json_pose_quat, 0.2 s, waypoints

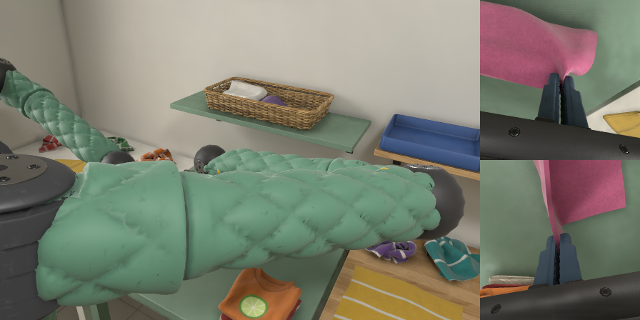R 624 -82 927, -2 7 -100, 97 25 0, 3. L 578 103 926, 38 3 -92, -24 97 -7, 4. Base. Camera -31 -546 1558, 77 43 -46, 50 -87 3
{"right": {"position": [0.624, -0.082, 0.927], "rotation": [0.029, -0.610, -0.792, -0.021], "gripper": 0.003}, "left": {"position": [0.578, 0.103, 0.926], "rotation": [0.195, -0.124, 0.973, -0.010], "gripper": 0.004}, "base": [0.000, 0.000, 0.000]}

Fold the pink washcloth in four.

{"right": {"position": [0.640, -0.078, 0.919], "rotation": [0.037, -0.607, -0.794, -0.008], "gripper": 0.000}, "left": {"position": [0.587, 0.105, 0.918], "rotation": [0.161, -0.134, 0.978, -0.016], "gripper": 0.000}}
